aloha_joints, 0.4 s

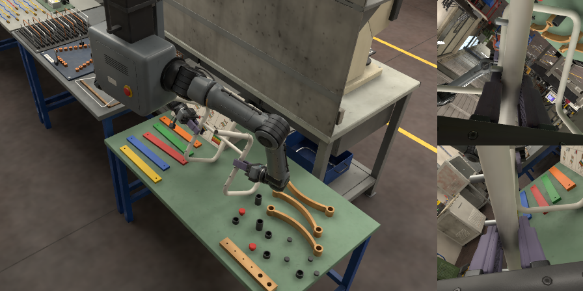R joints 55 79 -127 88 11 76 -121, 217 -353 261, -3 99 -13, 87 -4 -50, 23. L joints 9 29 -51 101 -49 11 42, 252 -88 262, -17 -96 -21, 87 -5 -49, 24. Torso joints 533. Base. Camera -913 -1208 1593, 57 49 -66, 67 -74 3
[0.152, 0.499, -0.884, 1.758, -0.858, 0.190, 0.727, 0.25, 0.952, 1.382, -2.221, 1.541, 0.191, 1.328, -2.110, 0.25, 0.533, 0.000, 0.000, 0.000]

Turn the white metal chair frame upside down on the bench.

[0.165, 0.486, -0.949, 1.642, -0.743, 0.241, 0.355, 0.00, 0.749, 1.296, -2.083, 1.418, 0.395, 1.288, -2.271, 0.00, 0.534, 0.000, 0.000, 0.000]
